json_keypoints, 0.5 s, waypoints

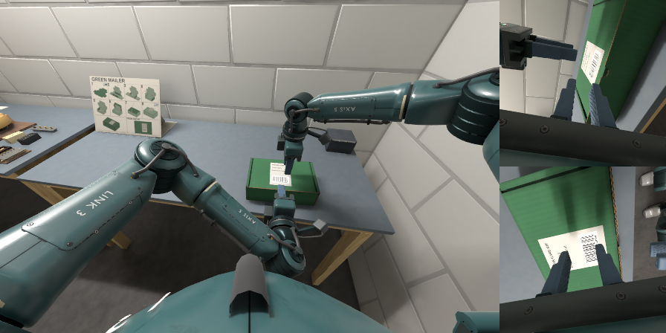R 535 -130 130, 3 -1 -100, -99 12 -3, 36. L 432 -93 118, 97 -12 -21, -21 3 -98, 21. Base. Head 0 42. Camera 114 0 512, 74 0 -67, 0 -100 0
{"right": {"points": [531.4, -128.5, 250.2, 562.6, -133.0, 131.1, 507.3, -126.4, 129.4]}, "left": {"points": [315.7, -78.1, 143.1, 427.8, -92.1, 97.7, 436.4, -93.2, 137.8]}, "base": [0.0, 0.0, 0.000], "head": [-0.001, 0.735]}

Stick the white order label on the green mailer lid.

{"right": {"points": [505.4, -166.2, 341.3, 548.9, -172.2, 222.5, 468.8, -162.7, 220.1]}, "left": {"points": [308.4, -44.4, 168.7, 412.7, -57.6, 98.2, 433.8, -60.5, 175.8]}}
